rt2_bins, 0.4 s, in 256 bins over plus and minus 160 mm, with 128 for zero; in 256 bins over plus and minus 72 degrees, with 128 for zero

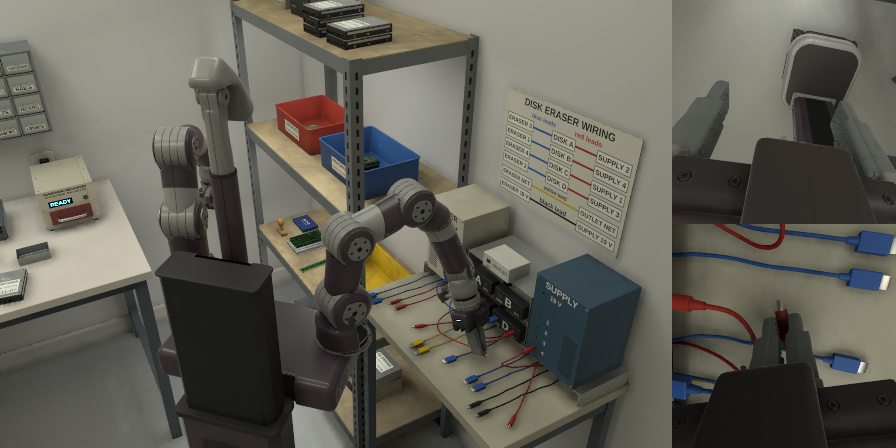R 259 -485 36, -14 -31 -94, -90 43 -1, 10. L 323 257 241, 0 0 -100, 0 -100 0, 94. Base. Camera -995 -553 1138, 81 29 -51, 31 -95 -4

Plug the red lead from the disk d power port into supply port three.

0 110 122 189 133 126 180 255 127 129 128 128 128 128 0 128 128 128
